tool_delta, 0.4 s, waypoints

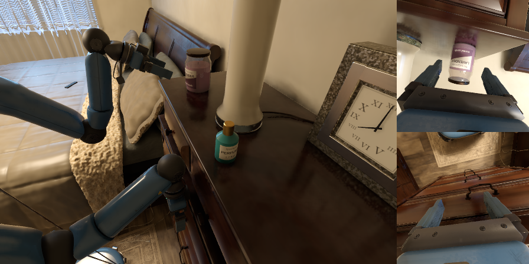R -70 616 357, 0 100 0, -34 0 94, 94. L -120 249 697, 82 48 32, -36 0 93, 94. Camera 1628, 0 61 80, 100 -1 0

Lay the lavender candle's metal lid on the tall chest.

R500500500 L418500526497510499500
